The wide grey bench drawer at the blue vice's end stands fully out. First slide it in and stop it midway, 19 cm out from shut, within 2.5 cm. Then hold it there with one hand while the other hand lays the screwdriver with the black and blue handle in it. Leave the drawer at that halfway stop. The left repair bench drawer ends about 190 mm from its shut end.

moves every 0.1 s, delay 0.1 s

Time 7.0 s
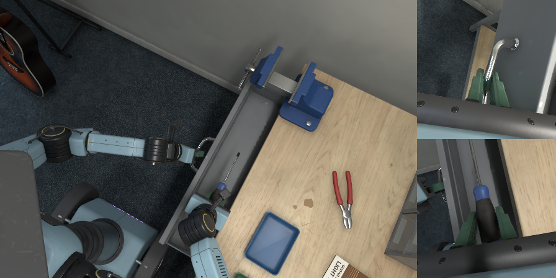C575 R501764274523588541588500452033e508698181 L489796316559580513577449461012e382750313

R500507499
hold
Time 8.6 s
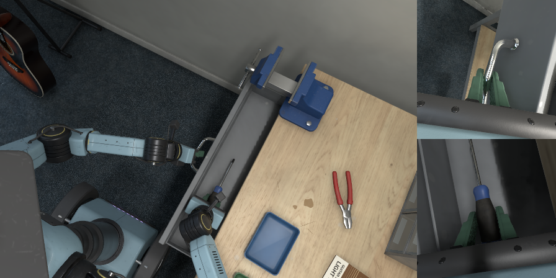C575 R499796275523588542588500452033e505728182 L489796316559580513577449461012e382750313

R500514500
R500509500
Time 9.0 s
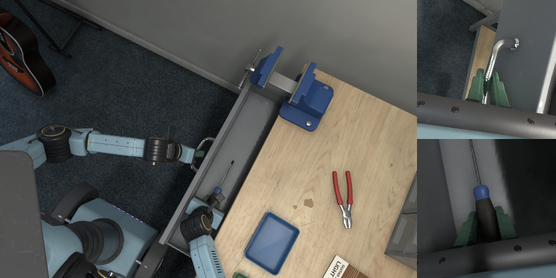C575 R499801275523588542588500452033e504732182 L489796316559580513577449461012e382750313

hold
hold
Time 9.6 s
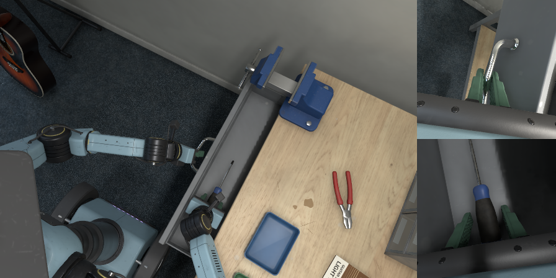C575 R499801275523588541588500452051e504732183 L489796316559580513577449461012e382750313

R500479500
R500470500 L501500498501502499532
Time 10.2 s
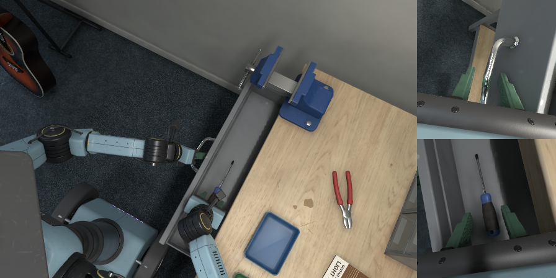C575 R499781275523588541588500452051e508719182 L489796315560579512576449459044e382751313

R501455501
R501455502 L500499500
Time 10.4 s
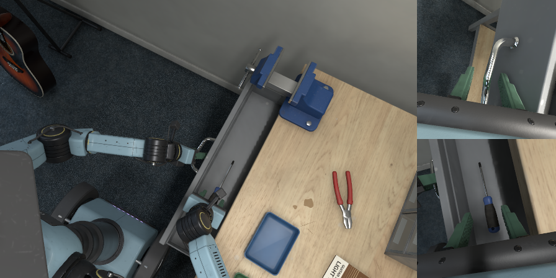C575 R499769275523588541588500452051e508709182 L489796315559579512576449459043e382750313

R501458503 L497494499e497497507
R501465503 L492488498e493493515
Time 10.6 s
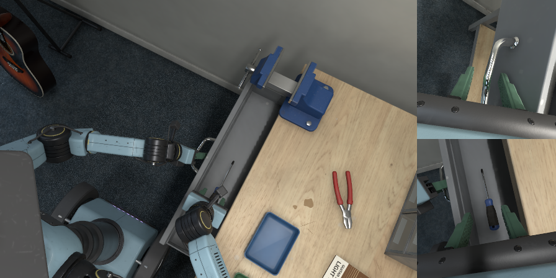C575 R499760276523588541588500452051e509706182 L489795315560579512576449459044e381750315

R501475503 L483480497e487494520
R501484503501500500500 L477472496
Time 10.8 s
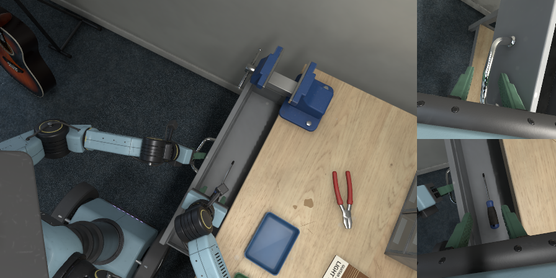C575 R500755276523588541588499452051e509706182 L487792315560579512576449459044e380749317

R501492501 L476468495
R501498500500500500500 L477469495
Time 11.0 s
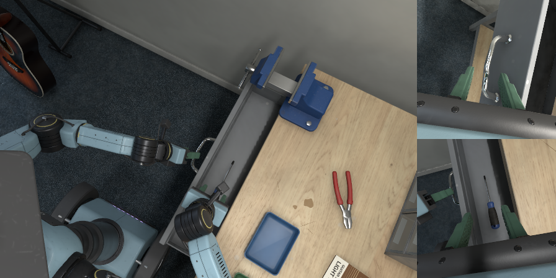C575 R500752277523588541588500452051e509706182 L480783313560579512576449459044e375748323

L482476496
L488484498
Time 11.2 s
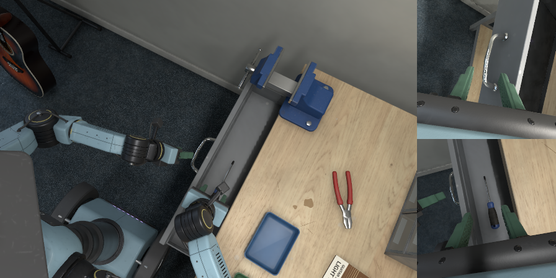C575 R500752277523588541588500452051e509707182 L476779312560579512576449459044e373748325

R500500500 L494492499
hold
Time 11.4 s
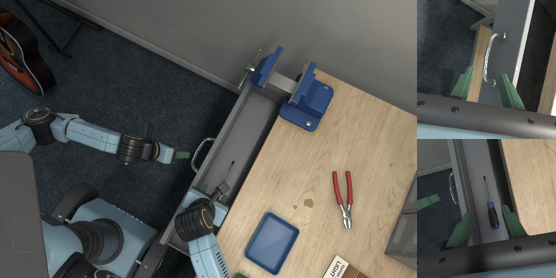C575 R500752277523588541588500452051e509707182 L474776312560579512576449459044e371747327

hold
hold
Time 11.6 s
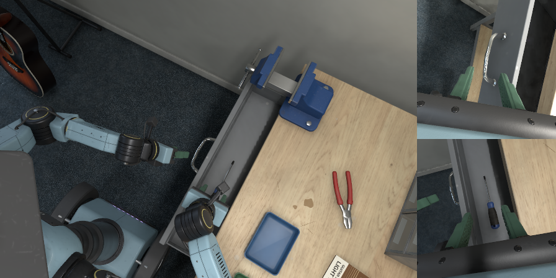C575 R500752277523588541588500452051e509707182 L474776312560579512576449459044e371747327

hold
hold
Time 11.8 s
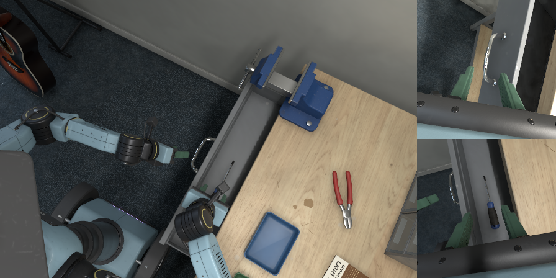C575 R500752277523588541588500452051e509707182 L474776312560579512576449459044e371747327

hold
hold
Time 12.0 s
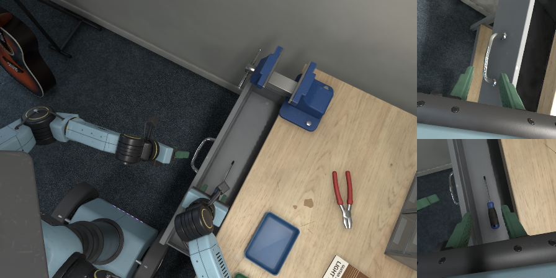C575 R500752277523588541588500452051e509707182 L474776312560579512576449459044e371747327

hold
hold
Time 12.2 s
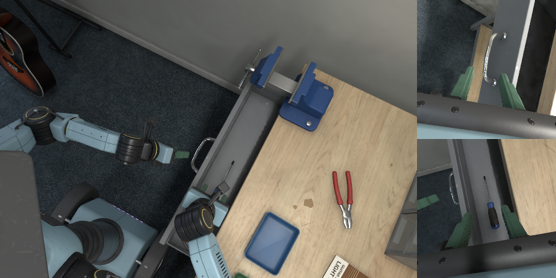C575 R500752277523588541588500452051e509707182 L474776312560579512576449459044e371747327

done
